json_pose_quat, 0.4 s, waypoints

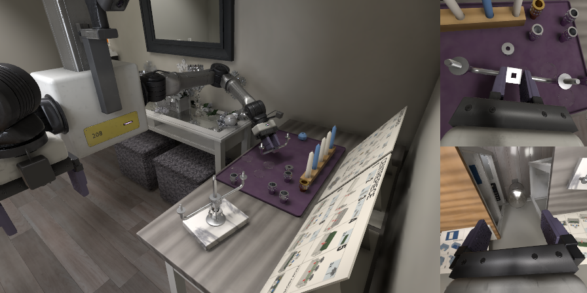R 500 -340 332, 0 0 -100, 0 100 0, 94. L 508 452 88, 67 -22 -71, -31 -95 0, 27. Base. Camera 905 -400 593, -55 68 -48, 79 62 -2
{"right": {"position": [0.500, -0.340, 0.332], "rotation": [0.001, 0.000, -1.000, 0.000], "gripper": 0.094}, "left": {"position": [0.508, 0.452, 0.088], "rotation": [0.059, 0.912, -0.143, 0.379], "gripper": 0.027}, "base": [0.000, 0.000, 0.000]}

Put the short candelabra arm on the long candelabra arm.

{"left": {"position": [0.522, 0.333, 0.130], "rotation": [0.141, 0.858, -0.342, 0.357], "gripper": 0.000}}
